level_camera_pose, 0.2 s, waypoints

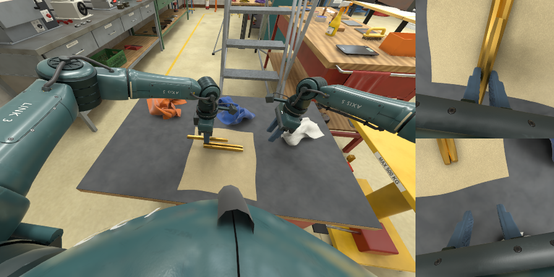R 248 444 410, -25 97 4, 13 0 99, 40. L -3 453 399, -1 100 1, -12 1 -99, 14. Base. Head 7 49. Camera 1306, 0 75 66, 100 0 0
R562611352475597504513500599040 L499613350499600501488501401014 B500500500 E500500

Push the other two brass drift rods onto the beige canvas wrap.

R565611353475597504513500599040 L512614349499600500487500401010
